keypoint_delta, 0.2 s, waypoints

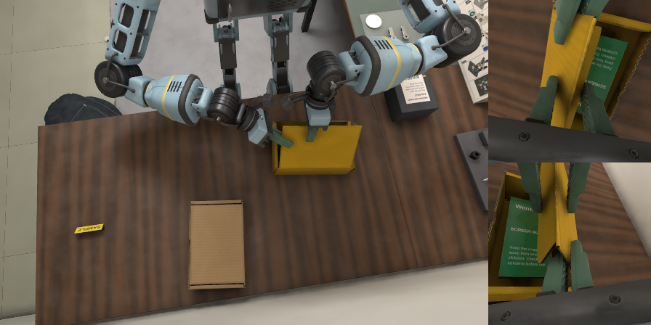R 127 861 295, 82 49 -29, 6 -58 -82, 6. L 186 844 317, 0 95 -32, -1 32 95, 29. Base. Camera 1008, 1 96 26, 100 -1 0

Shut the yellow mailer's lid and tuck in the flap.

R501499500501496496500503505 L501506496500501503500498495 B500499500
